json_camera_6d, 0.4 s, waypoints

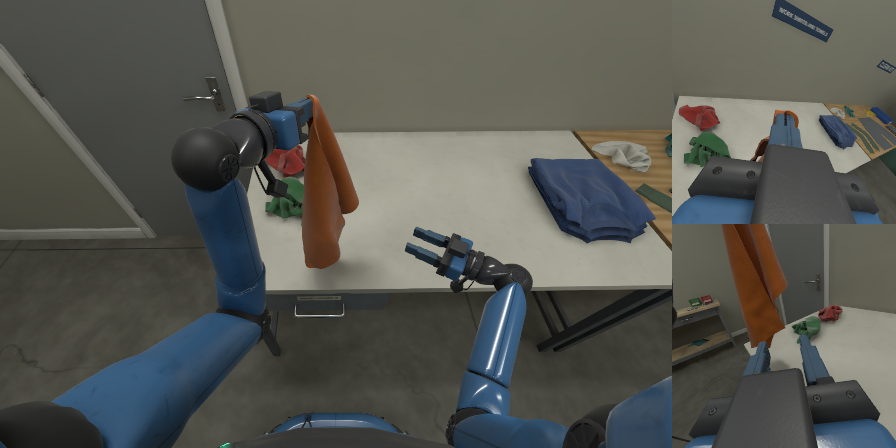R 192 40 724, -86 -38 34, 51 -68 53, 44. L -53 -199 513, 46 -55 70, 88 21 -42, 2. Base. Head 0 52. Camera 1654, 0 -62 -79
{"right": {"position": [0.192, 0.040, 0.724], "rotation": [-0.032, -0.632, -0.775, 0.506, -0.678, 0.533], "gripper": 0.044}, "left": {"position": [-0.053, -0.199, 0.513], "rotation": [-0.081, -0.811, -0.580, 0.884, 0.210, -0.417], "gripper": 0.002}, "base": [0.000, 0.000, 0.000], "head": [-0.002, 0.907]}

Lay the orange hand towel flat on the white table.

{"right": {"position": [0.186, 0.040, 0.712], "rotation": [-0.032, -0.634, -0.773, 0.525, -0.668, 0.527], "gripper": 0.044}, "left": {"position": [-0.053, -0.199, 0.513], "rotation": [-0.478, -0.813, -0.332, 0.749, -0.180, -0.637], "gripper": 0.000}, "base": [0.000, 0.000, 0.000], "head": [-0.002, 0.907]}
